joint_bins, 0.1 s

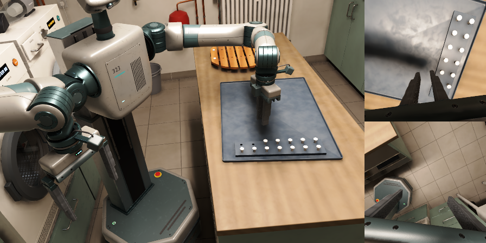R joints -4 113 17 124 -64 88 -143, 403 -452 243, 0 0 -100, 0 -100 0, 128. L joints 83 38 -77 105 -93 100 118, 589 189 89, -1 0 -100, 79 -62 -1, 28. Torso joints 666. Base. Camera 901 -672 791, -51 62 -60, 82 56 -12

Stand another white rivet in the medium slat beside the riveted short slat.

128 128 128 128 128 128 128 255 126 123 127 122 125 126 127 55 128 128 128 128
